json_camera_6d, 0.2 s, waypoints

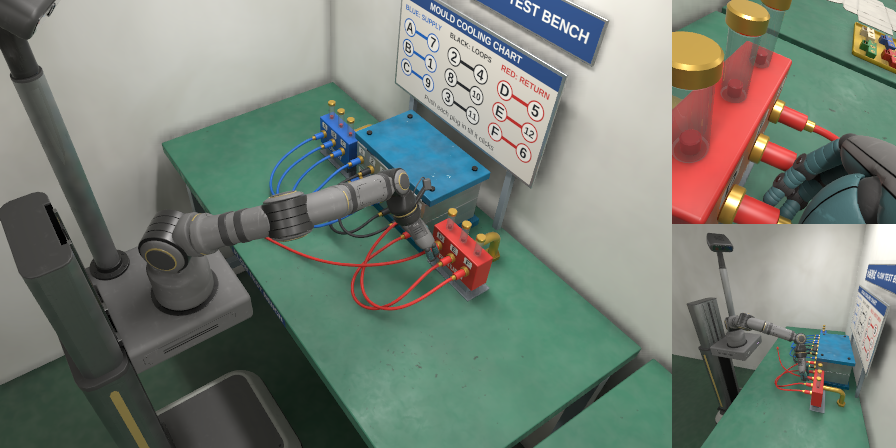R 229 61 1461, 26 41 88, 39 79 -48, 15, tips 10 27 104, 20 55 106, 5 54 105. Base. Camera 1190, 0 -69 -72
{"arm": {"position": [0.229, 0.061, 1.461], "rotation": [0.885, -0.464, -0.044, 0.388, 0.786, -0.481], "gripper": 0.015, "thumb": [0.010, 0.027, 0.104], "index": [0.020, 0.055, 0.106], "middle": [0.005, 0.054, 0.105]}, "base": [0.000, 0.000, 0.000]}

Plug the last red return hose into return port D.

{"arm": {"position": [0.229, 0.062, 1.461], "rotation": [0.885, -0.464, -0.044, 0.388, 0.786, -0.481], "gripper": 0.027, "thumb": [0.011, 0.019, 0.104], "index": [0.020, 0.060, 0.106], "middle": [0.005, 0.060, 0.105]}, "base": [0.000, 0.000, 0.000]}
